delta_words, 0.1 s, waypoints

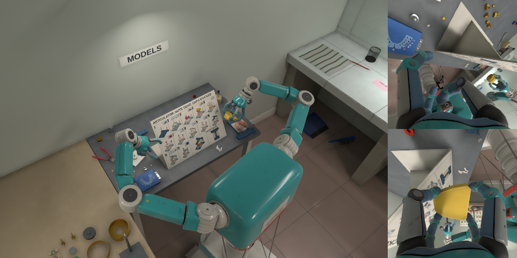R 227 1291 1189, -49 80 -34, -7 -43 -90, 71, tips 0 -37 123, 47 0 123, 0 47 123, -37 0 123. L -193 1284 948, 48 82 32, -43 -10 90, 20, tips 0 -23 84, 53 0 123, 0 -56 123, -53 0 123. Base. Camera 1474, 1 77 64, 100 -2 0

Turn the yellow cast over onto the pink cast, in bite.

R right 13 down 13 away 10 tipaway 3 tipright 5 close 14t500514496i481498498m496480497r522498493 L left 17 down 12 near 6 tipnear 3 cw 1 tipleft 5 open 1t500501498i500500500m500500500r500500500 B500500499
